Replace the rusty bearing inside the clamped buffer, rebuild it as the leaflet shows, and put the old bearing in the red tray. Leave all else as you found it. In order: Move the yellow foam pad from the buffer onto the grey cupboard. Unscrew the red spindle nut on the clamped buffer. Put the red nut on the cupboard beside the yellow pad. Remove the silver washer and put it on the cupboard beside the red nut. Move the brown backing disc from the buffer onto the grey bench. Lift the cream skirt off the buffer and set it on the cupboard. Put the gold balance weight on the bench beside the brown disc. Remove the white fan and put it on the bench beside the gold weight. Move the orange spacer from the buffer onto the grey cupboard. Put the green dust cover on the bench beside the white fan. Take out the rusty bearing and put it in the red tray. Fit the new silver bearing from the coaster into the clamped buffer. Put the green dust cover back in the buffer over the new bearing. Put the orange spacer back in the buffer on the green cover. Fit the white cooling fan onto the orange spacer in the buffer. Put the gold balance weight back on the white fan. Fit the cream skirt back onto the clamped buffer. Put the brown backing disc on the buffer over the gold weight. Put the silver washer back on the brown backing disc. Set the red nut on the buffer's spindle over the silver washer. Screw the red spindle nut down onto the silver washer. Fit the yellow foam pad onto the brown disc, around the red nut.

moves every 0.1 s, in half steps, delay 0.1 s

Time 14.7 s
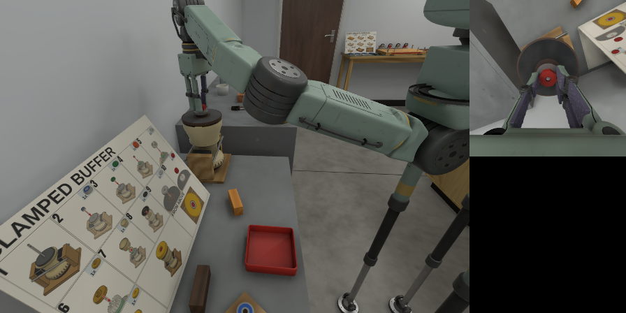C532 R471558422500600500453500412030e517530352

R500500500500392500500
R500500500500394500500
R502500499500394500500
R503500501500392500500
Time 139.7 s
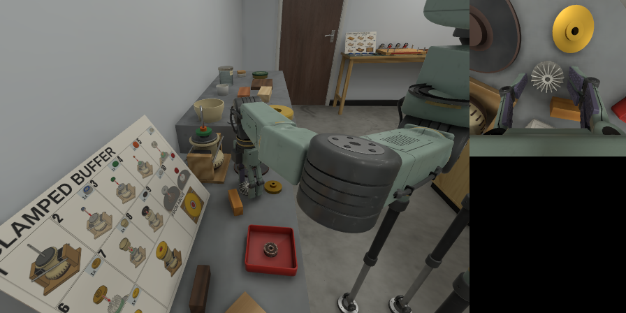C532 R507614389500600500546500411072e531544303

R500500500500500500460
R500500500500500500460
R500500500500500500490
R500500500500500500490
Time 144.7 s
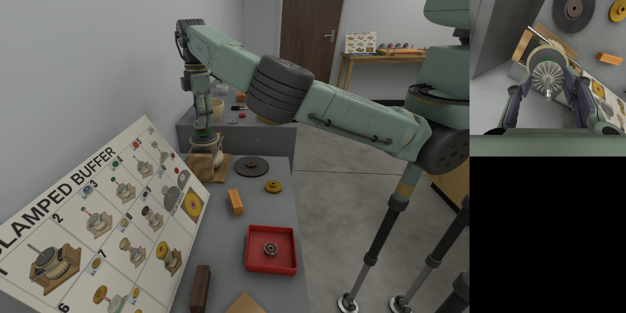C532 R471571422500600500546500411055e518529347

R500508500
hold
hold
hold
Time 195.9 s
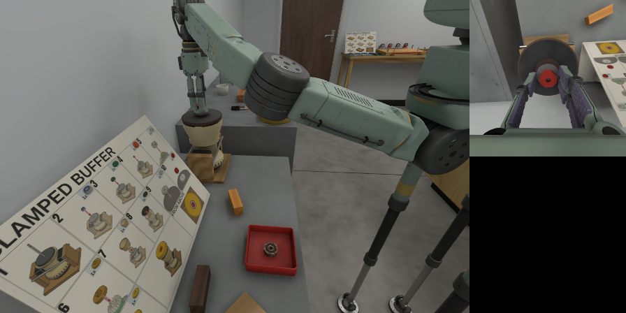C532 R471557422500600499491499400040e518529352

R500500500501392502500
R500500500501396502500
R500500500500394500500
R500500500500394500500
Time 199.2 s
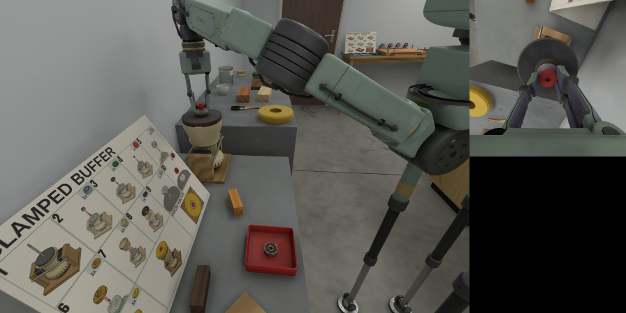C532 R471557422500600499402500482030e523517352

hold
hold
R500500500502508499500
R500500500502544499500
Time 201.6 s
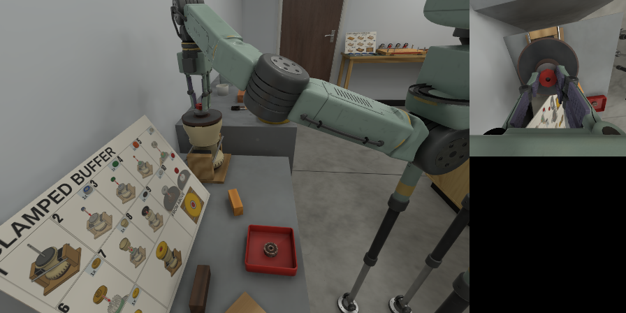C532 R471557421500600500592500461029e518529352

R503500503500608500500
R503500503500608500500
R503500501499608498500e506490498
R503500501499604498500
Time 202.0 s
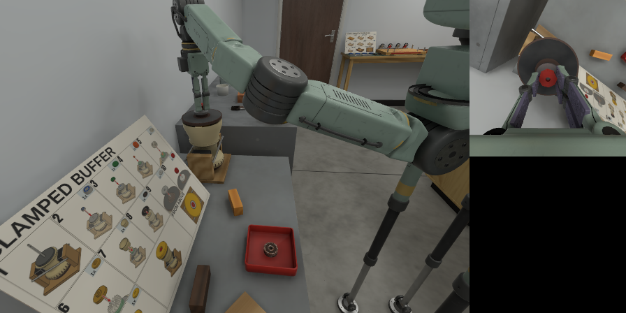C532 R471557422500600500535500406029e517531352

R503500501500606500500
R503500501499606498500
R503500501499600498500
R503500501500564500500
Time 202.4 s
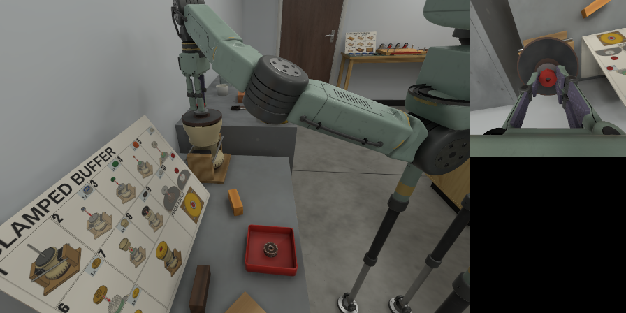C532 R471557422500600500459500409029e517530352

R503500501500522500500
hold
hold
R502500499500500500510
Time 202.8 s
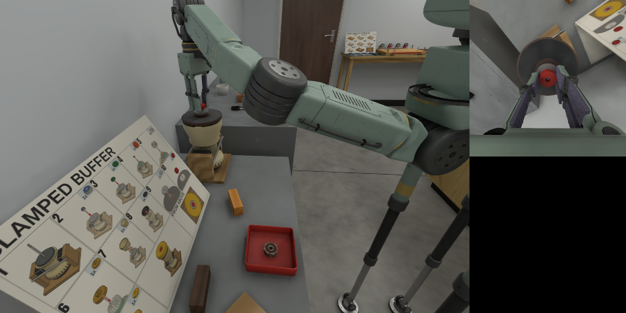C532 R471557422500600500435500424029e517531352

hold
hold
hold
hold
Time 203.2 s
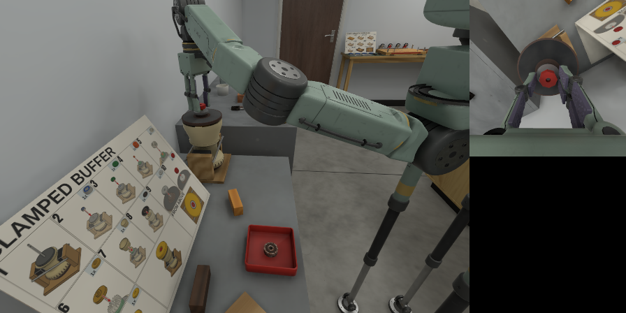C532 R471557422500600500435500424040e517531352

hold
R500500500500476500500
R500500500500434500500
R500500500500404500500
R500500500500396500500
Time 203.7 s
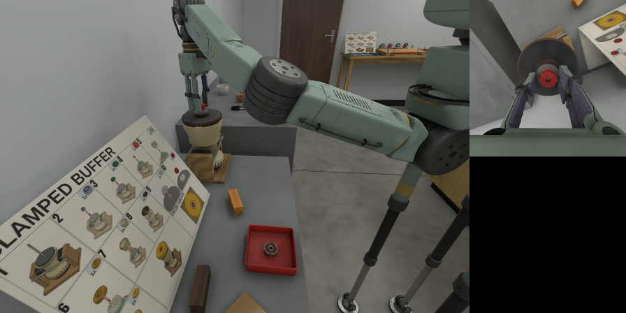C532 R471557422500600500454500411040e517530352

R500500500500394500500
R500500500500394500500
R500500500500396500500
R500498500500396500500
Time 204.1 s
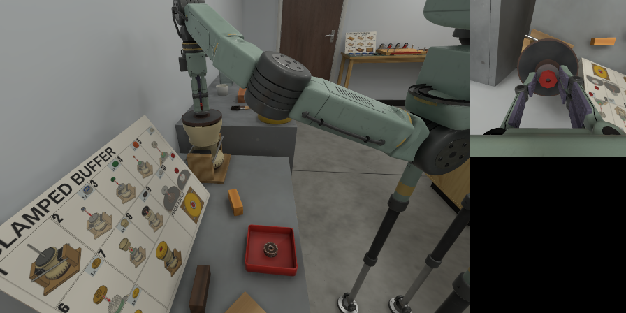C532 R471557422500600499531499405040e518528352

R500500500500394500500
R498500501501394502500
R500500500501394502500
R500500500500394500500
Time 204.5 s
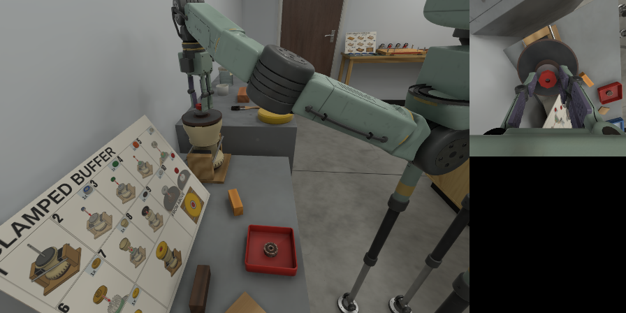C532 R471557422500600499590500456040e519525352

R500500500500396500500
R500500500500396500500
R500498500501394502500
R500500500501392502500
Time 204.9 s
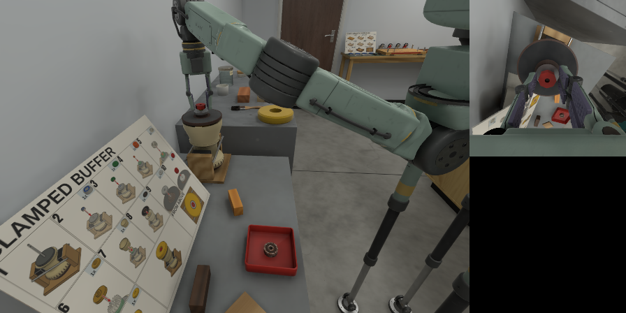C532 R471557422500600499595500532040e521522352

R500500500500396500500
R500500500500394500500
R500500500500394500500
R500498500501394502500e501500497
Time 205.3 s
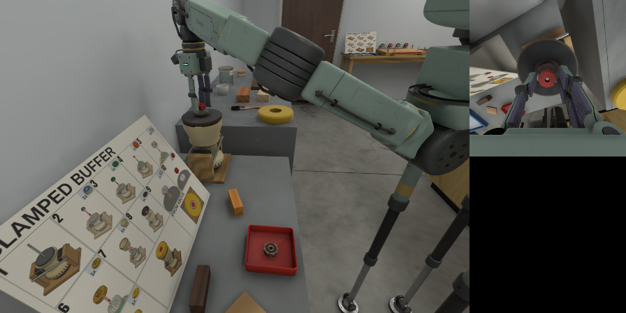C532 R471557422500600499542501591040e522519352

R500500500500392500500
R500502500500394500500e497504499
R500500500500394500500e497504499
R500500500500396500500
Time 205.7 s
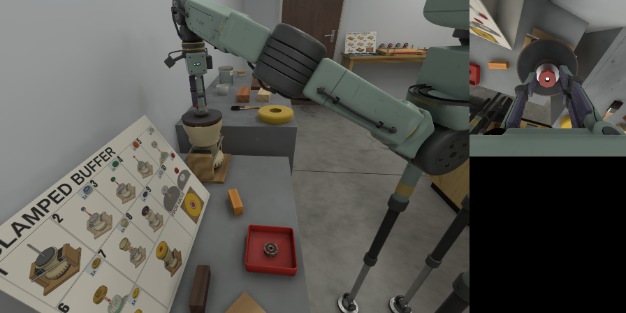C532 R471557422500600499464501593040e522519351

R500500500500394500500e500500500
R502498499501394502500e497504497
R500500500500396500500
R500500500500396500500
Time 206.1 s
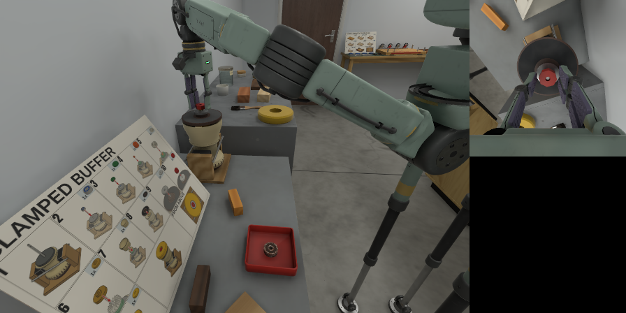C532 R471557422500600500408500539040e522519351

R500500500500416500500
R500500500500460500500
hold
R500500500500500500500
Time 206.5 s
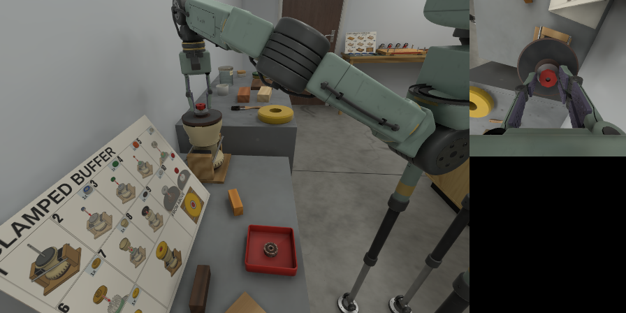C532 R471557422500600499401500483040e524517352

hold
R500500500500500500460
hold
hold
hold
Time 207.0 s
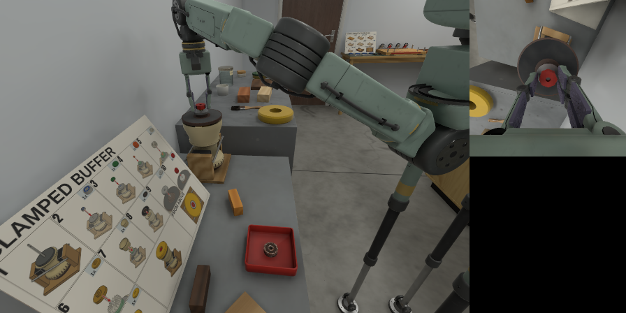C532 R471557422500600499401500483032e524517352

hold
hold
hold
hold
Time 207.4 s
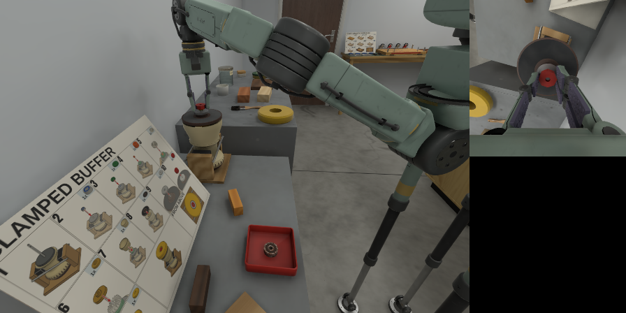C532 R471557422500600499401500483030e524517352

R500500500500524500500
R500500500500566500500
R500500500500596500500
R500500500500606500500
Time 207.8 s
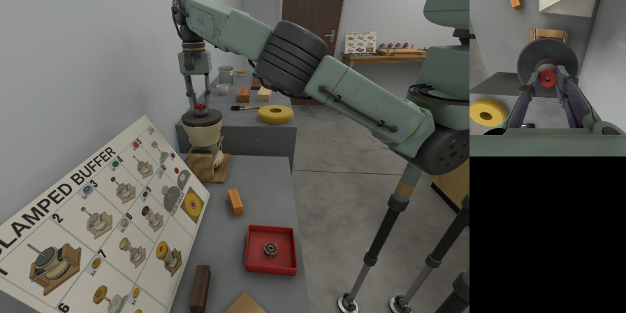C532 R471557422500600499401500515030e523518351

R500500500500606500500
R500500500500606500500
R500500500499608498500
R500500500499606498500
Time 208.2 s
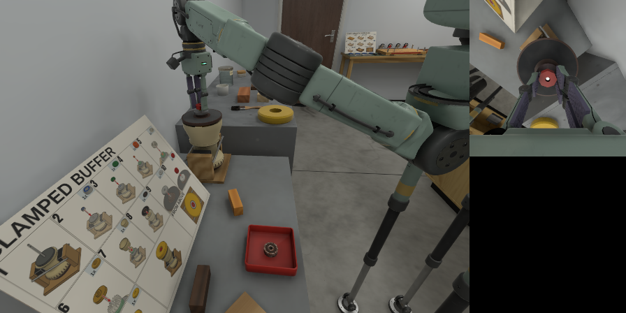C532 R471557422500600500443500582030e521521351

R500500500499604498500
R501500502499606498500
R501500502499604498500
R501500502499604498500
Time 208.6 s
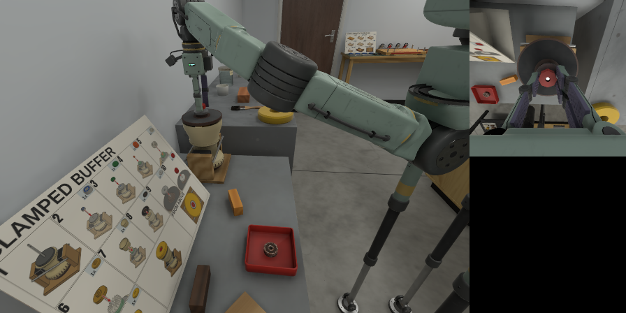C532 R471557422500600500518500598030e520524351

R501500502500606500500
R501500502500608500500
R501500502500604500500
R501500502500606500500
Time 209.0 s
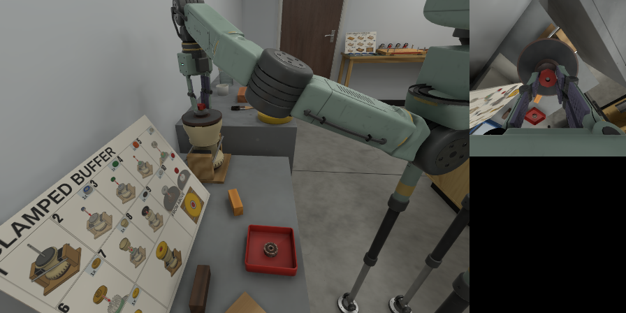C532 R471557421500600500583500556030e518527351

R501500502500608500500
R501500502500606500500
R501500502500604500500
R502500504500606500500e501498502
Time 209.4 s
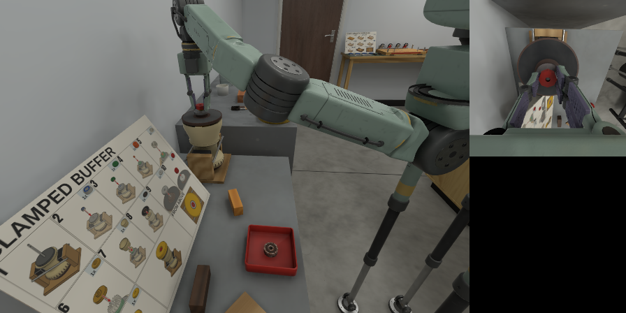C532 R471557421500600500598500479030e518529352

R502500504500606500500
R501500502500608500500
R501500502500606500500
R503500501500604500500
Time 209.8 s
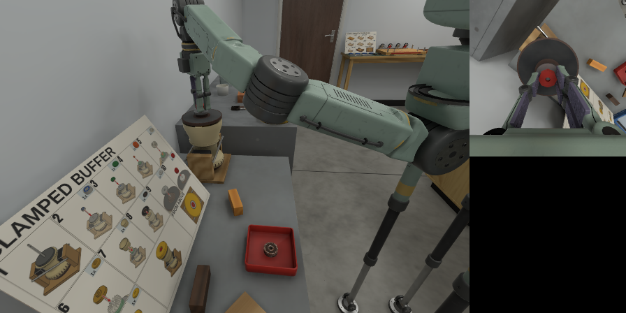C532 R471557422500600500553500415030e517530352

R503500503500606500500e502494499
R503500501500608500500e506482498
R503500501500608500500
R503500501499604498500
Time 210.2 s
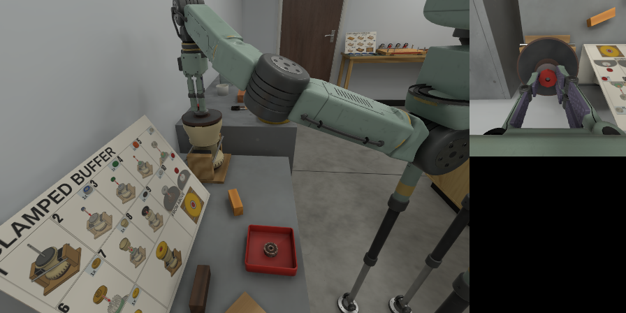C532 R471558422500600500477500403030e518529352

R503500501499582498500
R503500501500542500500
hold
hold
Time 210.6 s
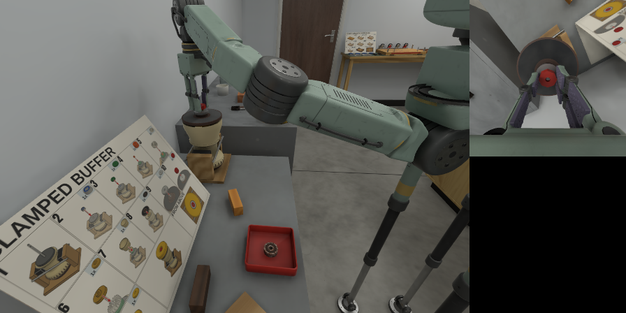C532 R471558422500600500435500424030e517530352

R503500501500500500510
hold
hold
hold
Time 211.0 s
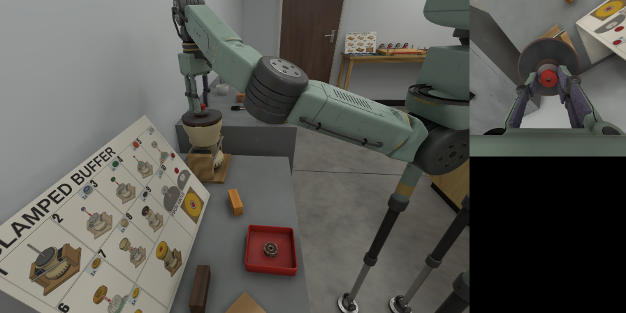C532 R471558422500600500435500424040e517530352

R499500498500492500500
R499500498500456500500
R500500500500416500500
R500500500500398500500
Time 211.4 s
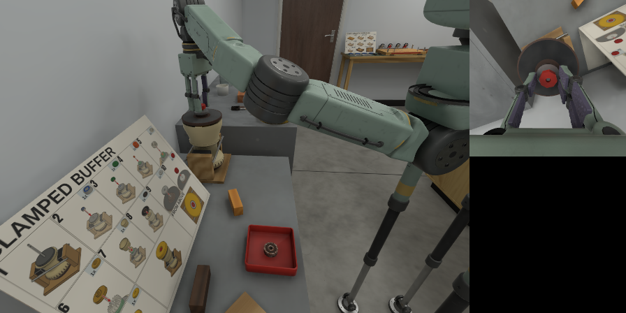C532 R471558422500600500453500412040e517530352

R500500500500392500500
R500500500500392500500
R500498500500394500500
R500500500500396500500
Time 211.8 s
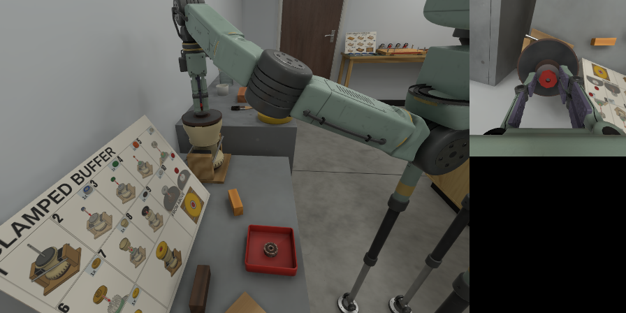C532 R471557422500600500531500405040e518528351

R498500501500396500500
R500500500500392500500
R500500500500394500500
R500500500501394502500
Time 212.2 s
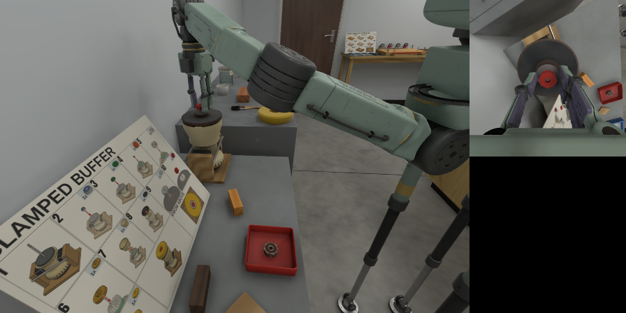C532 R471558422500600499590499456040e519525352

R500500500501394502500
R500498500500396500500
R500500500500394500500
R500500500500392500500
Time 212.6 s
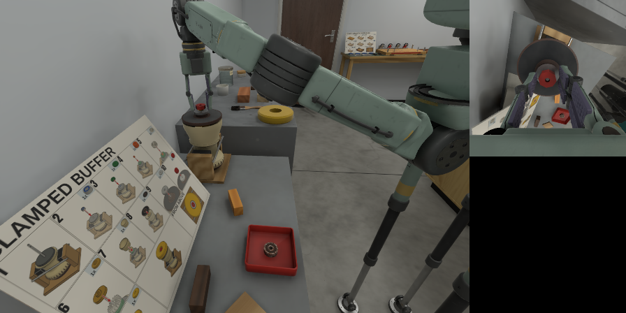C532 R471557422500600499594500533040e521522351

R500500500500396500500
R500500500500394500500e504492500
R500500500501394502500e499500498
R500500500501396502500
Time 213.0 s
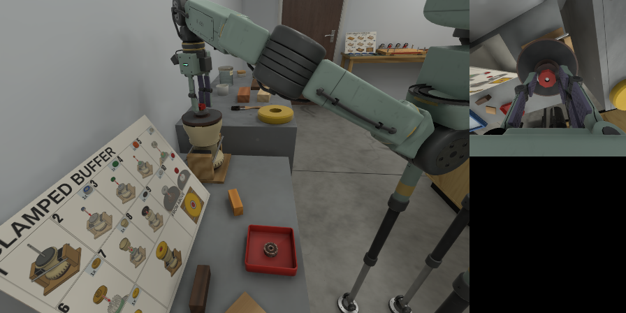C532 R471557422500600499541500591040e522519351

R500500500500394500500e500498500
R500498500500394500500e498504501
R500502500500396500500
R500500500500394500500e501498502
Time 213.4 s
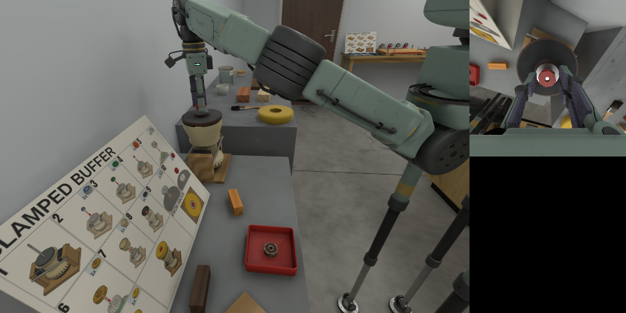C532 R471558422500600500464500593040e522519351

R502498499500394500500e498502501
R500500500500394500500
R500502500500394500500e498504501
R501500502500396500500
